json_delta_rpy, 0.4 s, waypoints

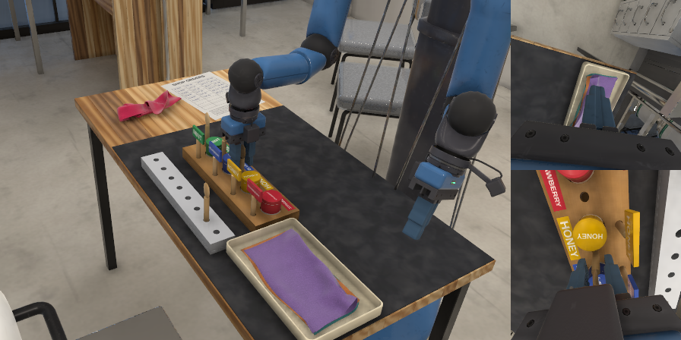R 461 -87 83, 0 0 -100, 100 -4 0, 27. L 412 384 188, 40 6 -91, 90 12 41, 0. Base. Camera 1084 809 790, -50 -67 -56, -82 57 6

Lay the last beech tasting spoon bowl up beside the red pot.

{"right": {"position": {"x": 0.0, "y": 0.0, "z": 1.9}}, "left": {"position": {"x": 0.0, "y": 0.0, "z": 0.1}}, "base": {"forward": -0.1, "left": 0.1, "turn_left": 0.0}}
